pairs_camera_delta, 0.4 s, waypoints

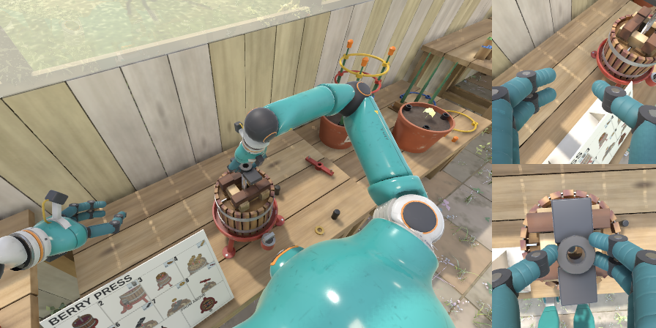R -3 5 703, -15 37 92, 84 -44 31, 30, tips 0 -23 144, 12 23 146, -12 25 146. L -308 110 523, 23 -14 96, 96 21 -20, 37, tips 0 28 145, 12 -26 146, -12 -26 146. Base. Camera 905, -1 -66 -75

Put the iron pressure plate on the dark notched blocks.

R: position x=-5 y=+5 z=+6 rotation rx=+0.1 ry=+0.8 rz=-0.7 grip=-15 thumb thumb_x=+0 thumb_y=+28 thumb_z=-12 index index_x=+0 index_y=-24 index_z=-10 middle middle_x=+0 middle_y=-29 middle_z=-12 | L: position x=+0 y=+0 z=+0 thumb thumb_x=+0 thumb_y=+0 thumb_z=+0 index index_x=+0 index_y=+0 index_z=+0 middle middle_x=+0 middle_y=+0 middle_z=+0 | base forward=+0 left=+0 turn_left=+0.0
